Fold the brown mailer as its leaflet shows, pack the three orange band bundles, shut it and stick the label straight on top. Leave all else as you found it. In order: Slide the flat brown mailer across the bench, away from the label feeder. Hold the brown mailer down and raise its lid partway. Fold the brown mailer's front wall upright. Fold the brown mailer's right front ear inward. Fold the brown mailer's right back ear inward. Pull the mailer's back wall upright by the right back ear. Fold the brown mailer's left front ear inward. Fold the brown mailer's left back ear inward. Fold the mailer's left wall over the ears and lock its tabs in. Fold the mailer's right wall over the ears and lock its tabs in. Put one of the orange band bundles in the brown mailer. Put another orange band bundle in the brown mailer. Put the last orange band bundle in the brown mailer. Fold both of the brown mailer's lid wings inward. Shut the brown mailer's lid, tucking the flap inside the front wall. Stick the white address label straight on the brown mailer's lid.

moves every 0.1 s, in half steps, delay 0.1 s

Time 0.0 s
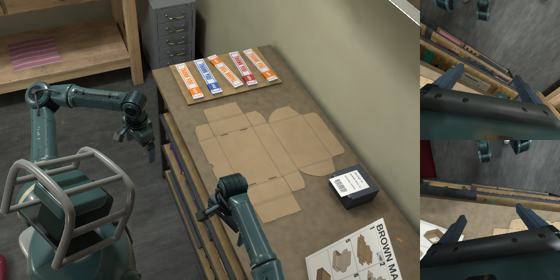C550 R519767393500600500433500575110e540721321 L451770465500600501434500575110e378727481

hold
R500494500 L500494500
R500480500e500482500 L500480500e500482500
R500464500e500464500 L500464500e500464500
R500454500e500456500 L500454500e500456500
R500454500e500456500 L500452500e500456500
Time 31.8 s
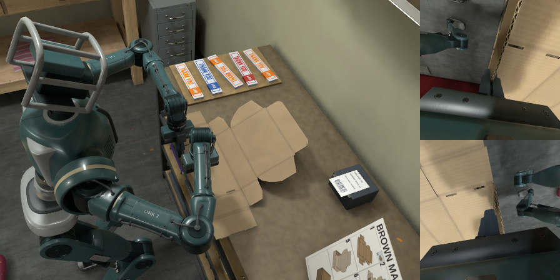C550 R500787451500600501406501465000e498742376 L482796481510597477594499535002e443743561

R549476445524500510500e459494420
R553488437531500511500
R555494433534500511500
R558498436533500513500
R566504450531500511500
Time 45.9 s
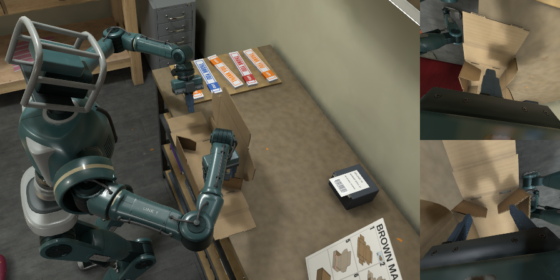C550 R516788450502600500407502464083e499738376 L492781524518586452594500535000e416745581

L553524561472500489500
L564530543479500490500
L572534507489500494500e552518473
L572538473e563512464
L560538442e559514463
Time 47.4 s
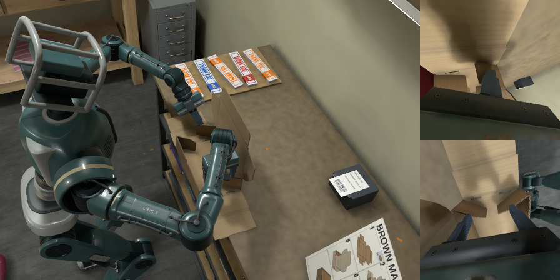C550 R516788450502600500407502464083e499738376 L503793513553573456585458532000e412754581

L500498466532486493500
L505496463533484498500
L510496462531482505500
L517496463531480505500
L522500466531478505500
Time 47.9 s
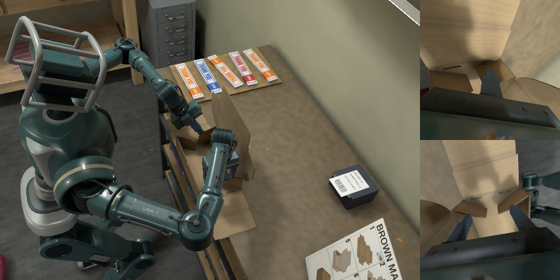C550 R516788450502600500407502464083e499738376 L503792503559580488579446529000e427752574

L530500467530478507500
L539500469530480507500
L555500476524486504500
L562498483516492501500
L541484493507496499500e524480467
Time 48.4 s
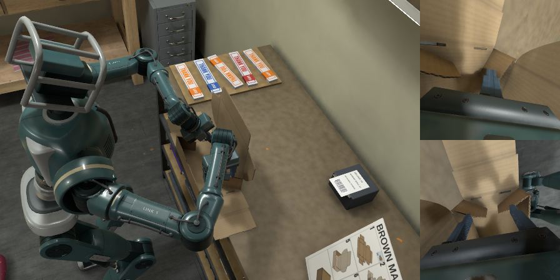C550 R516788450502600500407502464083e499738376 L513791496555582518576442528000e448748554

L514464497
L500448503
L492446509499502501500
L485448527492504503500
L479448547483508503500
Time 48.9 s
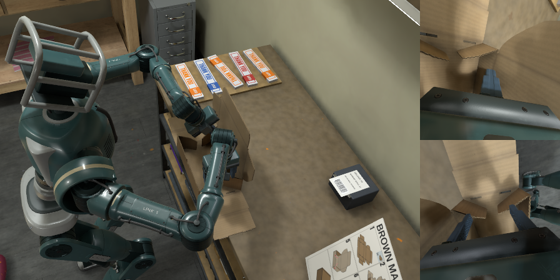C550 R517788450502600500406502465083e499738376 L515779496555581519576442528000e451742551

L475450557479512502500
L478450557480512503500
L495454557482510504500
L517462556483510503500
L543478554490506501500
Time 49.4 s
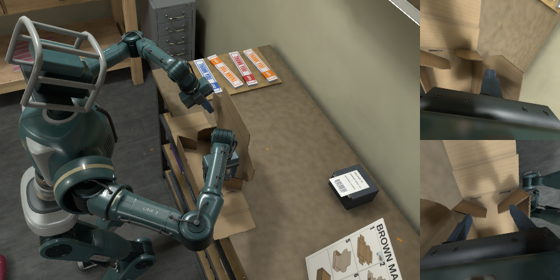C550 R517788450502600500406501465083e499738376 L510765512554584499580449530000e437739568

L558490544
L544498524
hold
hold
hold
L460514506492500503500e463508528
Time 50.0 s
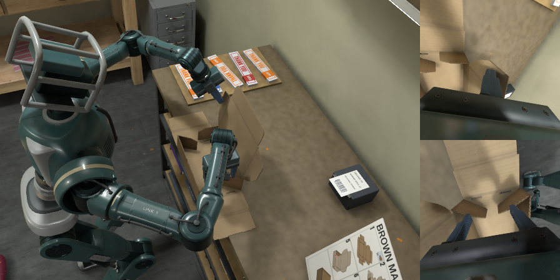C550 R517788450502600500406502465084e499738376 L519763519554584495581450530000e435739569

Re499514496 L418528512482500504500e430520551
L404542520477500506500e408532558
L410552523477502509500e406534550
L417556530477504509500
L418560537477504509500
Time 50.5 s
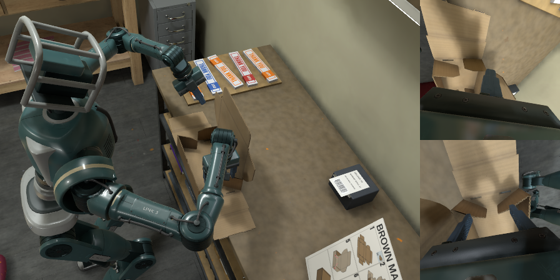C550 R517788450502600500406501465083e499738376 L500770524550585482583458536000e418744581

L421562540477502509500
L424562540477502509500
L424562540479502510500
L424562540479502510500
L422560539479504510500
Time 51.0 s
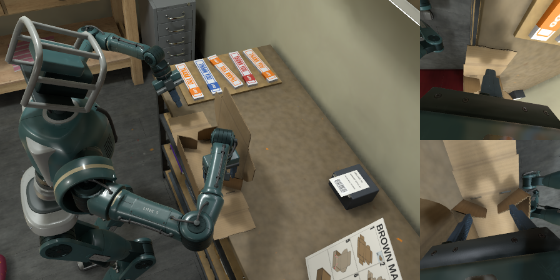C550 R517788450502600500406501465083e499738376 L478787535543582464587472541000e387748587

L428556539482504510500
L458536523487502507500
L487514507
hold
L503500500
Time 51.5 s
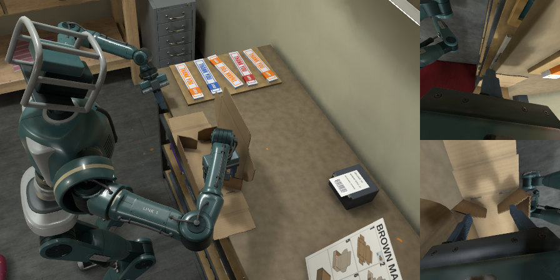C550 R517788450502600500406501465083e499738376 L463798542538579451589484543000e371745587

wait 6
L501500499
hold
hold
hold
L515536479
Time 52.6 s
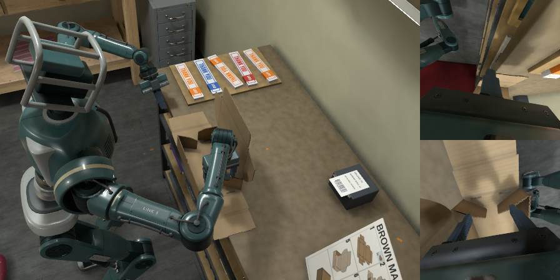C550 R517788450502600500406501465083e499738376 L463797542537579452589484543000e371745587

L528570457
L535576445501500501500
L534558443503498500500
L524508465507494501500
L516458490510488501500e517486503
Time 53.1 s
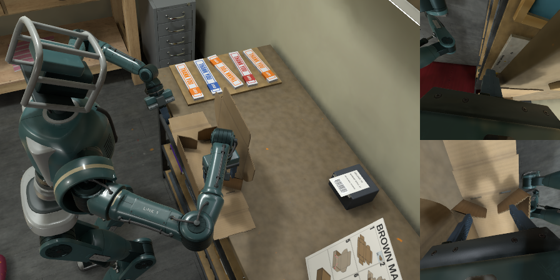C550 R517788450501600500406501465083e499738376 L470811531538579452589484543000e381754586

L523440503510478504500
L533444504507470507500
L541450501503464508500
L551448503501462504500
L537458497499462507500
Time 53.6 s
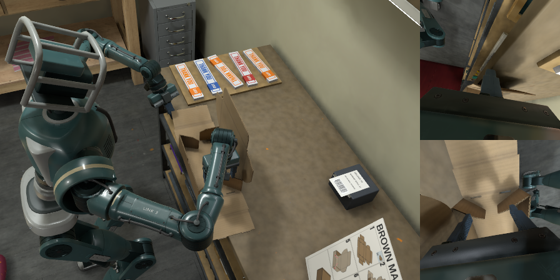C550 R517788450502600500406501466083e499738376 L476798530542584467578485560000e388752587

L527460493497462506500
L524460487499462504500
R493536496500494503500 L524462484499462504500
L525466480496462504500
L527468479496460501500
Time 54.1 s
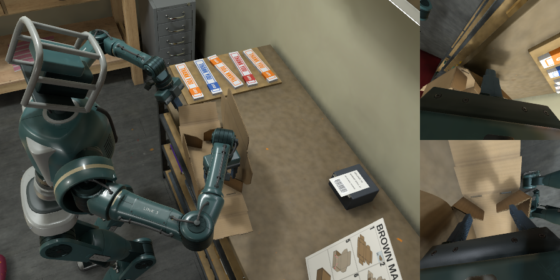C550 R517788450501600500406501466083e499738376 L483787528547586481553489584000e400752585

L527470476494460500500
L525472472494462500500
L525474472496462499500
L527476470494462497500e561492473
L528478469493462496500e559490471
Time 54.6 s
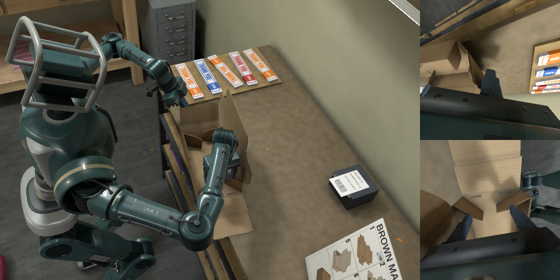C550 R517788450501600500406501465083e499738376 L490779521551586495519494598000e416751580

L527480467494464494500
L528484466496464496500
L531488463496462496500
L534492457499462493500
L534496457501466493500
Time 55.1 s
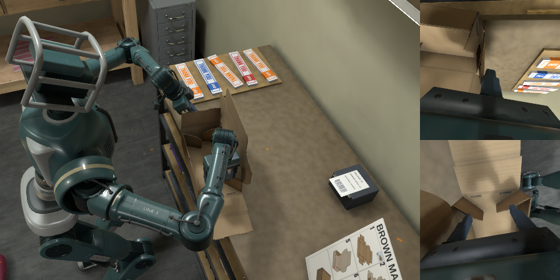C550 R517788450501600500406501465083e499738376 L497774512554583509483500599000e433750571

L522500472503480497500
L508502489500494500500
hold
hold
hold
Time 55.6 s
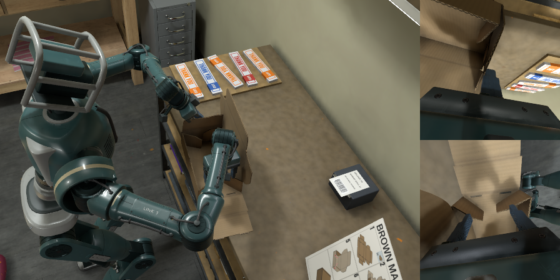C550 R517788450501600500406501465083e499738376 L501773506554582518467500595000e442749562

L508508497490510499540
L516512493480520494540
L517512491476522493540
L516512490476522493540
L517512489477524492539
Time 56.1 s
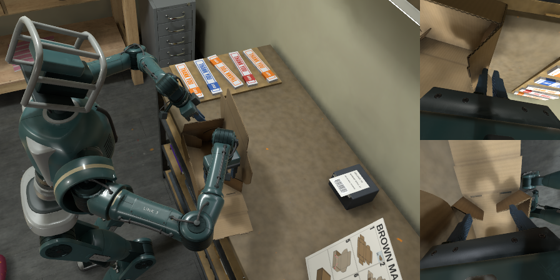C550 R517788450501600500406501465083e499738376 L503775505558581502479512597016e436753567

L515512487477524492500
L508516486476522493500
L501522484473520493500
L497528483473520493500e455530517
L496532484479516496495e462524513
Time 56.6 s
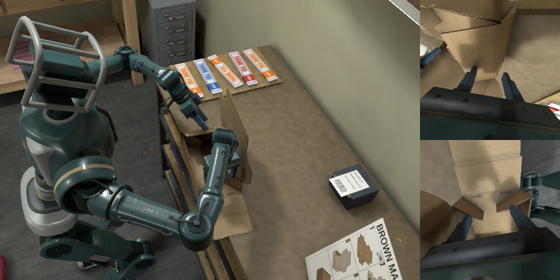C550 R517788450501600500407501464083e499738376 L505778503561574473500535594055e425761573

L501534487497504500500
L508538491517490506489
L514536494526482508500
L516534496527482510500
L517546497528482511500
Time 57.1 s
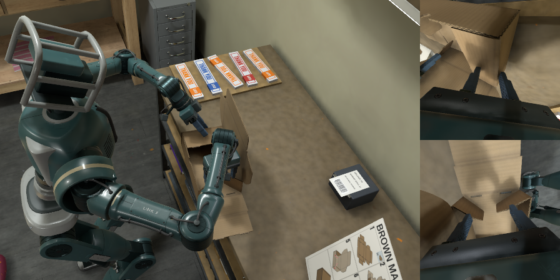C550 R517788450501600500407501464083e499738376 L505784501562574473500534594041e425764571

L518558501530480513492
L520550503530478510500
L516548501530480510500
L513544504528480508500
L510538504526482508494
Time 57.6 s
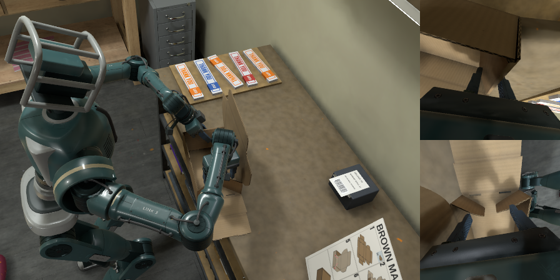C550 R516788450500600500407500464084e499738376 L509793501558581505480508598033e438763561

L506522506517488506500
R500534497 L504514499504498501490
L503508500497502500490
L503504497494504500490
L503502500493504499490
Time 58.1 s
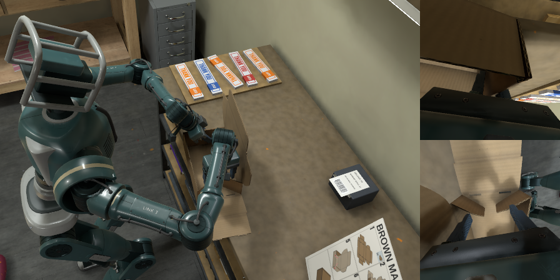C550 R516788449500600499407500464084e499738376 L509796503555582517473498596020e441763558

L503500497491506497493e490496513
L503500497500500500494
R500532497 L503500500507494501495
R500522497 L504504501510490501500
R500512497 L504510501511488503500
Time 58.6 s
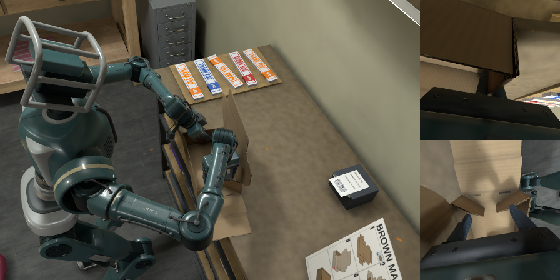C550 R516788449500600499407500464084e499738376 L509796504556582512477501597009e439763560

R500508497
L503508506511488503500
hold
hold
hold
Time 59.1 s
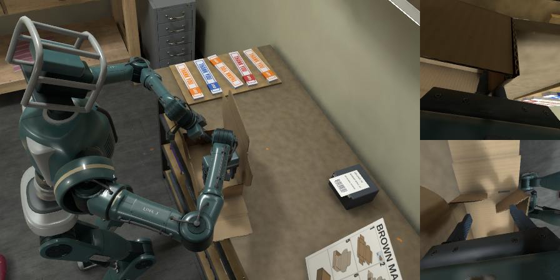C550 R516788449500600499407500464084e499738376 L509796503556582513476500597009e439763559

L504508507511490503509
L503510508
L503518508509490503509
R501510501 L503526508504494501509
L501536510
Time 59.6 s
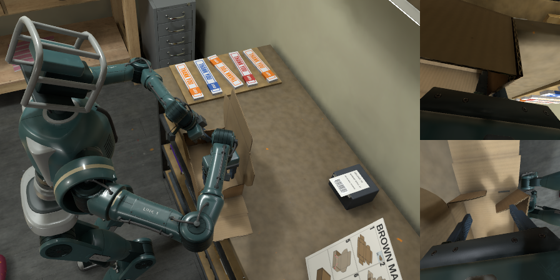C550 R516788449500600500407500464084e499738376 L509796503555582517474498596012e440763558

L500542511504494504509
L500546511504494504500
L500550511504496501509
L501548513
L501546513
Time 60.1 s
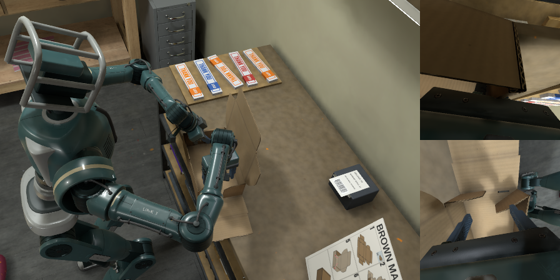C550 R516788449500600500407500464084e499738376 L509799503554582517473498596014e440764558

hold
hold
hold
hold
hold
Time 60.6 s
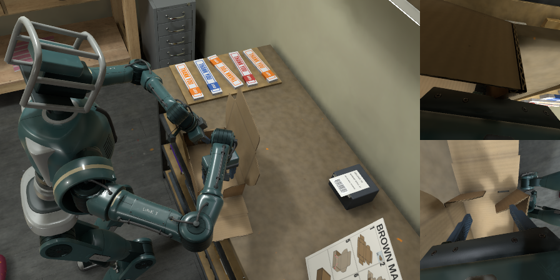C550 R516788449500600500407500464084e499738376 L508799504553583517473498596014e440764558

hold
hold
hold
R506494494501500499491 L503534511
R507480484 L503526508504498493500
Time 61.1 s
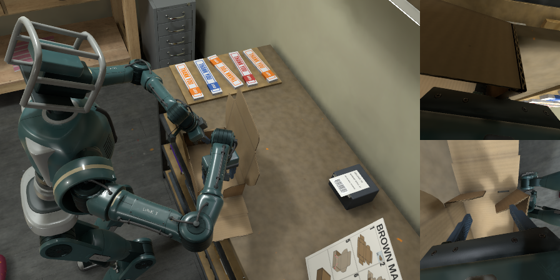C550 R516788449500600500407500464084e499738376 L508800503552584517473498596013e440764558

R507484467 L503520506501500493500
R507498456500502500500 L503512503500500492500
R505516469499508501500 L503506500500502492500
R504530490497514503500 L501500499
R503536500499516504500 L500502500500502494500
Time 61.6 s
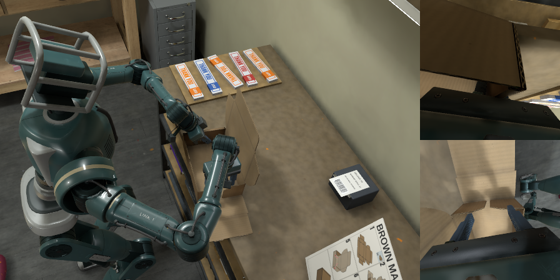C550 R517786441500600500406500466075e495738369 L509799503554583515474499596013e440764558

R503538500497516506500 L500504500
R503540497497512506500 L500506500500500500497
hold
R503528497
R501518499
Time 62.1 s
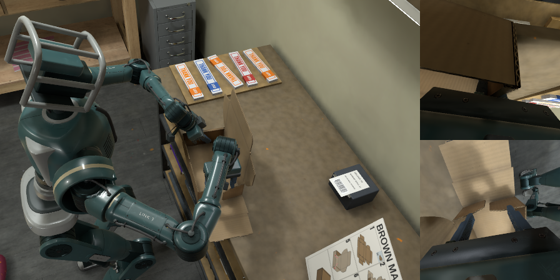C550 R517788441499600499403499476073e496739369 L508798503556582514475501597010e439764559

R501506499
R503494500
R503470500e501480501 Le501500499
R501450501
R501464501
